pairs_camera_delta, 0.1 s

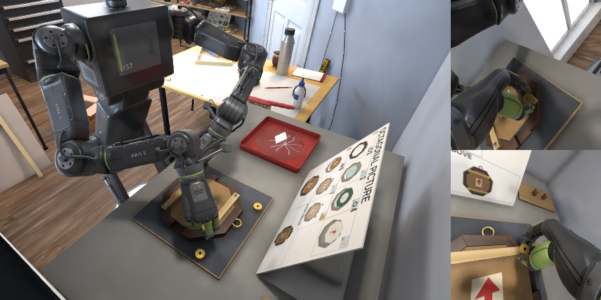R -48 194 671, -3 77 64, 39 60 -70, 16, tips 14 32 124, 24 62 125, 6 63 125, -10 43 56, -22 42 51. L -84 67 821, -4 77 64, 82 -34 46, 16, tips 16 -32 124, 23 -64 125, 6 -62 125, -10 -43 56, -22 -42 51. Base. Camera 632, 4 -77 -64

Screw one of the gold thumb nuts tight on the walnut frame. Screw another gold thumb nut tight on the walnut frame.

R: position x=+2 y=+0 z=+0 rotation rx=-1.1 ry=+12.3 rz=+10.5 grip=-15 thumb thumb_x=+3 thumb_y=+16 thumb_z=-5 index index_x=-1 index_y=-7 index_z=-2 middle middle_x=-1 middle_y=-7 middle_z=-2 ring ring_x=+0 ring_y=+0 ring_z=+0 little little_x=+0 little_y=+0 little_z=+0 | L: position x=+0 y=+0 z=+0 rotation rx=-0.5 ry=+14.4 rz=+11.8 grip=-15 thumb thumb_x=+0 thumb_y=-16 thumb_z=-5 index index_x=+0 index_y=+9 index_z=-2 middle middle_x=+0 middle_y=+7 middle_z=-3 ring ring_x=+0 ring_y=+0 ring_z=+0 little little_x=+1 little_y=+1 little_z=+0 | base forward=+0 left=+0 turn_left=+0.0
